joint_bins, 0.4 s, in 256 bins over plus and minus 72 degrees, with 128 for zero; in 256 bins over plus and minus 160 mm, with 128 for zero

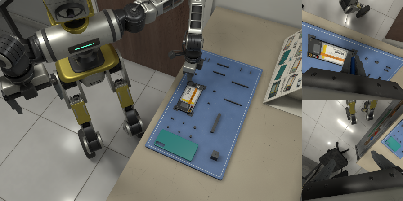R joints 155 36 -120 94 -40 101 -131, 359 -184 381, 0 0 -100, 0 100 0, 110. L joints 73 105 -82 136 -93 81 -102, 248 386 62, 0 0 -100, -73 69 0, 12. Torso joints 342. Base. Camera 910 -45 1059, -52 19 -83, 40 92 -4

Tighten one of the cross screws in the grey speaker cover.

128 128 128 128 128 128 128 255 127 128 129 128 128 128 51 22 128 128 128 128
